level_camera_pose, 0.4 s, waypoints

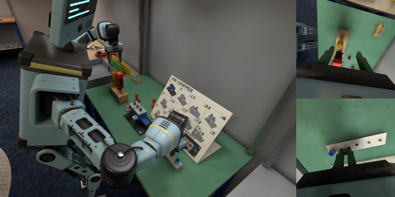R 136 674 492, 0 100 0, -55 -1 83, 12. L -216 463 1074, 0 100 0, 84 0 54, 69. Base. Camera 1578, 2 58 81, 100 -3 0
R534669373500600500445499583012 L446616519500600500584500554069 B500500500

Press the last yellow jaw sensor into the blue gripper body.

R524656378499600500445499583000 L446616519500600500584500555069
